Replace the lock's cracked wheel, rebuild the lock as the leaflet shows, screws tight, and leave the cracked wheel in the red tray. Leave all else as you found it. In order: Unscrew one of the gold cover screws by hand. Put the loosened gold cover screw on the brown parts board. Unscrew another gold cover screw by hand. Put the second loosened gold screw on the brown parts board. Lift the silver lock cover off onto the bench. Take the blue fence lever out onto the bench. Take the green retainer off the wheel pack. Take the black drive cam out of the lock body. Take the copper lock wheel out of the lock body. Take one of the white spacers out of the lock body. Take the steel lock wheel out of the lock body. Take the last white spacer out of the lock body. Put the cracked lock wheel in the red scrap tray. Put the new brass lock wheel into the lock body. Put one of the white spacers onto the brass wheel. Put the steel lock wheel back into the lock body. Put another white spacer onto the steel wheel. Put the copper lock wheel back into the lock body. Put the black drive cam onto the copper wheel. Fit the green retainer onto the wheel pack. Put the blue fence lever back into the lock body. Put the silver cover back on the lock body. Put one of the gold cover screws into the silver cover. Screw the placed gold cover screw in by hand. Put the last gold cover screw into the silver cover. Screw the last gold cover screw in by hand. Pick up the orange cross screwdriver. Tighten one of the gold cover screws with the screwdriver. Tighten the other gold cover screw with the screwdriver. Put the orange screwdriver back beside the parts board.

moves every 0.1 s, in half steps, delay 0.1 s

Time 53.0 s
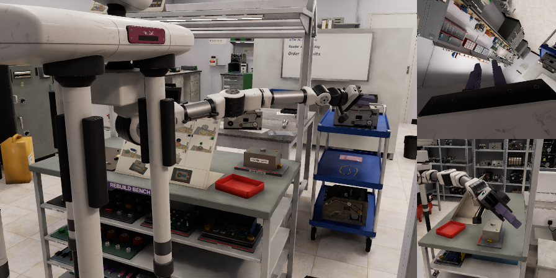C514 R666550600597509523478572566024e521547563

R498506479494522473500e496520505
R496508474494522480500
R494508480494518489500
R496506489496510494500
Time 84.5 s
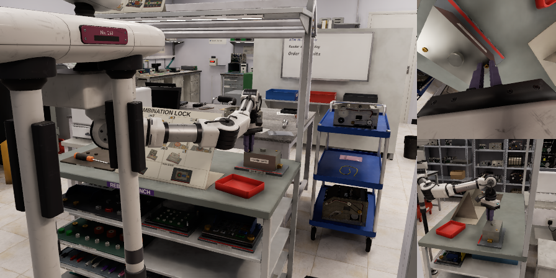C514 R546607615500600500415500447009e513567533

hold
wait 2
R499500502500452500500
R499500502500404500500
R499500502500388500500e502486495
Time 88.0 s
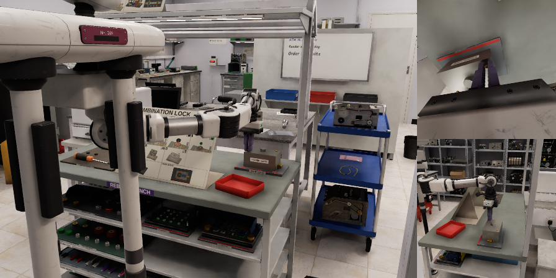C514 R545606615500600500415500552008e514558531

R500470500
R499458502
R490448513
R477440527
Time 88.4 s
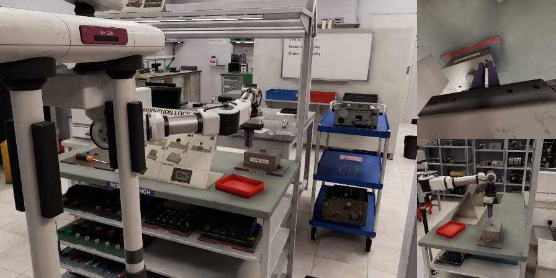C514 R546600615500600500415500552008e514555532

R454438547
R432440568e472460562
R413446581e463462573
R401452587e455470576
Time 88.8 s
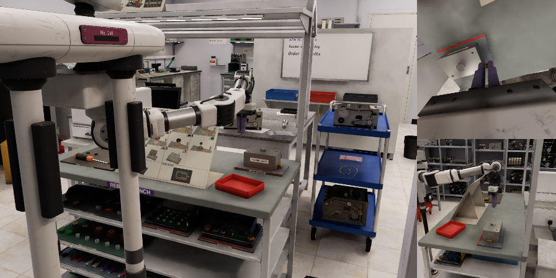C514 R536587625500600500415500552008e510548542

R393466586e452480573
R390480582e449486569
R388490577e447492568
R384498573e444496565
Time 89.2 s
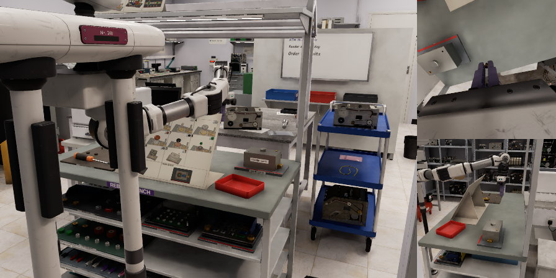C514 R514579644500600500415500552008e500542558

R382500567e442498560
R380500562e439498558
R376500556e436498554
R373500552e430500554
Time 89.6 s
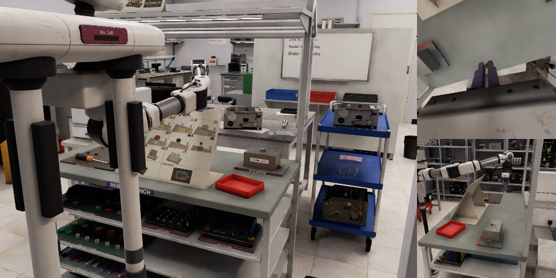C514 R488578659500600500415500552008e486542572

R373500548e426498548
R371500543e423496544
R370500536e420498541
R366500529e418498535
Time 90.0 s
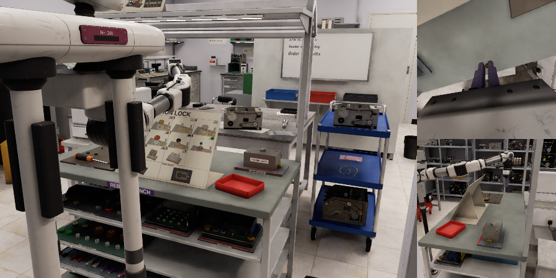C514 R460578670500600499415500552008e470541584

R366500525503500499500e421498530
R365498518e417496528
R366500510e414498525
R364500504e413498518
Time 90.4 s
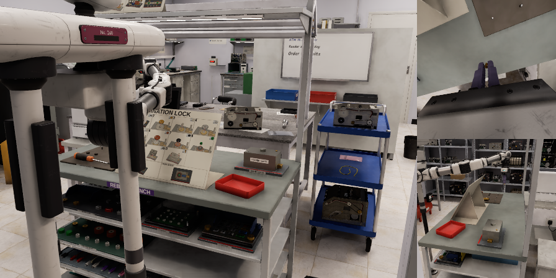C514 R430578676500600500415500552008e452541591

R364504495e416500515
R364512489e422506508
R366534481e432518509
R367556475e446528504
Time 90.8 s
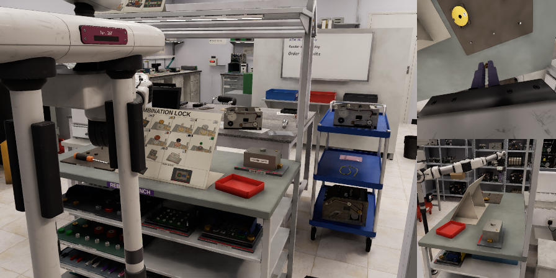C514 R400580676500600500415500552008e433541594

R369578465
R374592458
R386600455
R402598456
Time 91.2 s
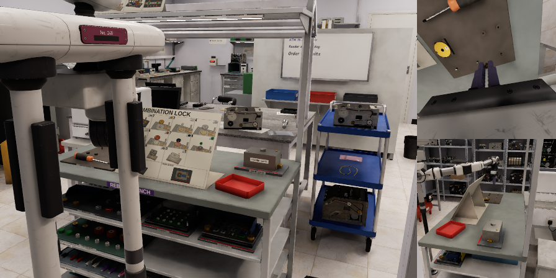C514 R371596669501600500415500552008e422549595

R430584466e477540498
R459566479e486526498
R483540490e494518499
R495518498
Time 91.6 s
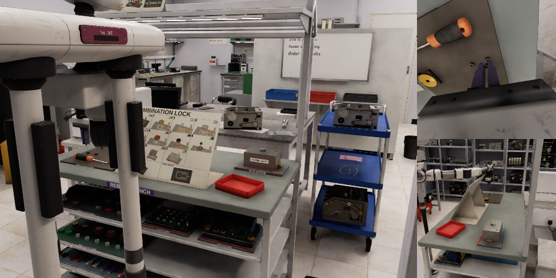C514 R355614661501600500415500552008e416558595

R500506500
hold
hold
hold
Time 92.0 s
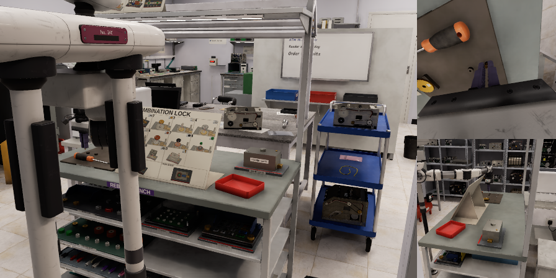C514 R355617661500600500415500552008e416560595

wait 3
R503502503
R506502507
R507504510
R507504510
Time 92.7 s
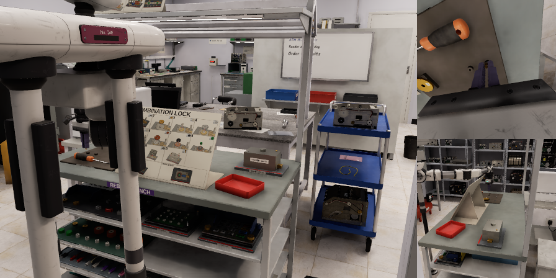C514 R355617662500600500415500552008e415560595

R505504509
R506504507
R503506503
R501508503
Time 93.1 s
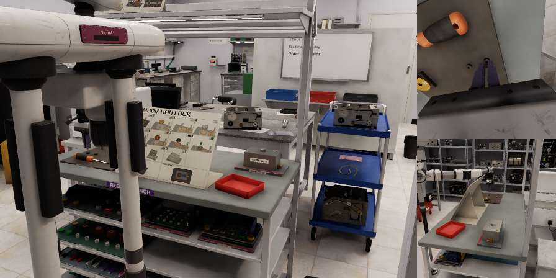C514 R357618664500600500415500552008e414560595

R500510500
R500510500
R500510500
R500510500
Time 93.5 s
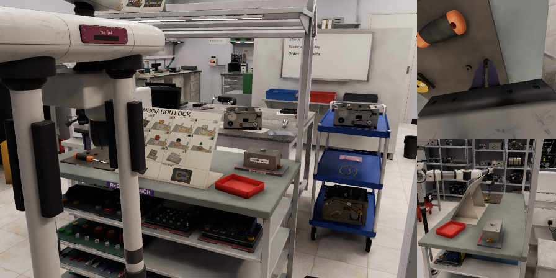C514 R357620664500600500415500552008e414561595

R500510500
R500510500
R500512500
R500510500
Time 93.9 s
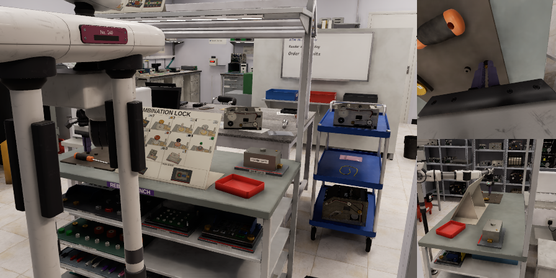C514 R357622664500600500415500552008e414563595

R500500500
hold
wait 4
R502500501500500500512
hold
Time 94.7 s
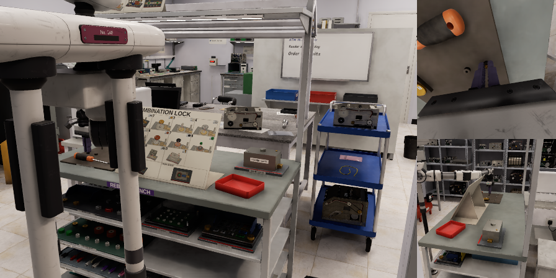C514 R357623664500600500415500552008e414563595

hold
hold
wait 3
R500492500
R500482500
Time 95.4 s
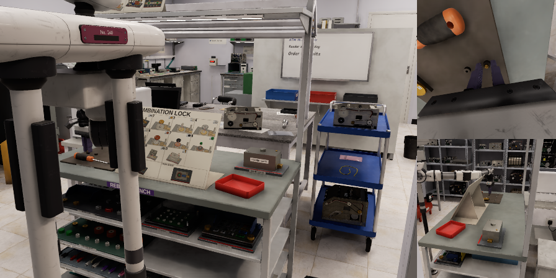C514 R357623664500600500415500552020e414563595

R500466500
R500454500
R500438500
R500426500
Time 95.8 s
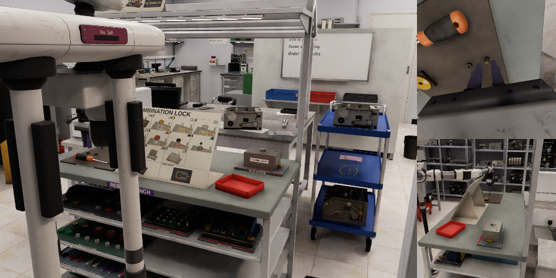C514 R357616664500600500415500552020e414560595

R500418500
R502414501500502500504
R513410506500512500500e494448493
R533412510500528500500e502446496
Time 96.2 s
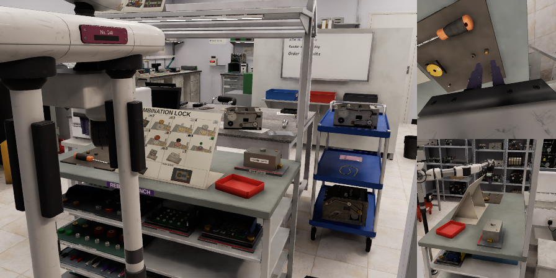C514 R357598664500600500415500553020e413552594

R563416520500552500500
R592424529500574500500
R618436531500592500500
R631448526500602500500
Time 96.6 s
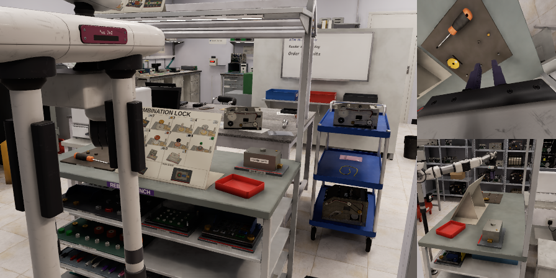C514 R370580668500600500440500580024e417541594

R637462518500606500500e589480497
R636478511500606500500e595486493
R638490505500606500500
R637498498500606500500
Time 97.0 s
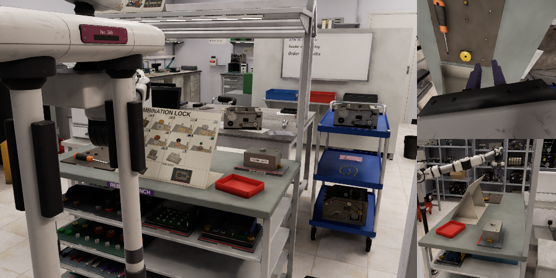C514 R399571672500600500515500599024e436537593

R638500492500608500500
R636502487500608500500e596502473
R635502482500606500500e592500467
R635500478500606500500e586502464
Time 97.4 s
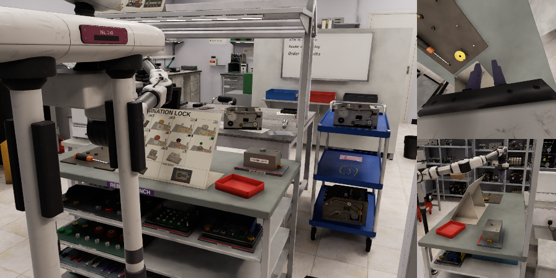C514 R430571670500600500582500557024e457538589

R633500472500606500500e582504460
R632500470500606500500e575496455
R634500466500606500500e571486449
R633500463500608500500e565488448
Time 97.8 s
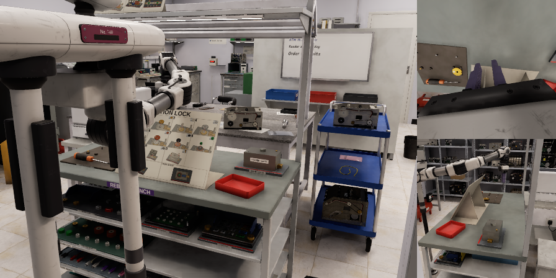C514 R459571664500600500598500480024e476538580

R630500460500608500500e559494448
R629500457500606500500e554498450
R629500453500606500500e550500452
R630500451500606500500e544500452
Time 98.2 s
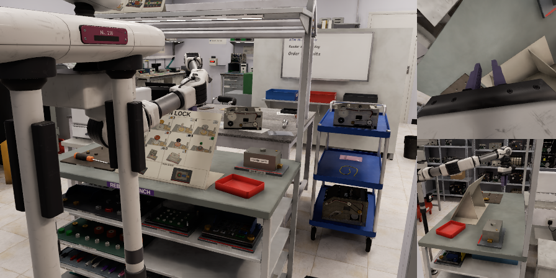C514 R488571655500600500552500415024e489537568

R629504448501606498500e540500455
R625510447501606498500e537504457
R624524444500606500500e534512458
R625540442500606500500e532518464
